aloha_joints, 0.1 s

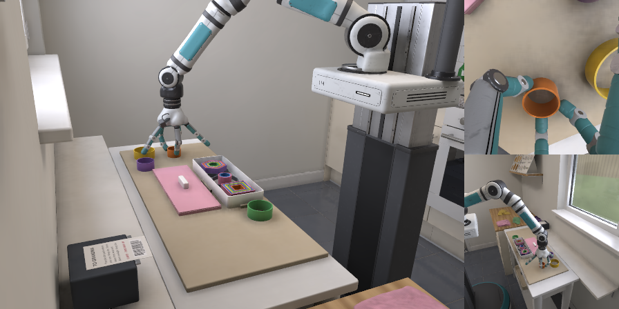R joints 34 60 83 -1 38 56, 560 -337 40, -1 0 -100, 0 -100 0, 46, tips 0 -31 147, 112 -36 129, 18 25 147, -19 26 147, -113 -37 129. Torso joints 776. Base. Camera 931 947 496, -40 -85 -34, -91 41 2
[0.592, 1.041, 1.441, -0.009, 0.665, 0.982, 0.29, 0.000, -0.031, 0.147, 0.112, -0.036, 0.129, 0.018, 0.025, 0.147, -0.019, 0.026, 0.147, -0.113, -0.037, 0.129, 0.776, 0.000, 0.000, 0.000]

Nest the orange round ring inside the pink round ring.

[0.592, 1.041, 1.441, -0.009, 0.665, 0.982, 0.19, 0.000, -0.029, 0.146, 0.110, -0.035, 0.131, 0.016, 0.023, 0.146, -0.018, 0.025, 0.146, -0.111, -0.036, 0.131, 0.776, 0.000, 0.000, 0.000]
